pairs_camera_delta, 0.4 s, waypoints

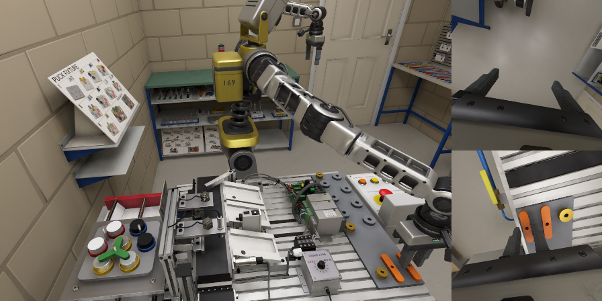R 446 266 621, 4 85 53, -100 8 -5, 25. L 442 -465 1323, 4 85 53, -10 -52 85, 110. Base. Camera 1485, -4 -85 -53

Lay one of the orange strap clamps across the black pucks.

R: position x=+1 y=+10 z=+6 rotation rx=+0.1 ry=+0.4 rz=+0.3 | L: position x=+0 y=+0 z=+0 | base forward=+0 left=+0 turn_left=+0.0
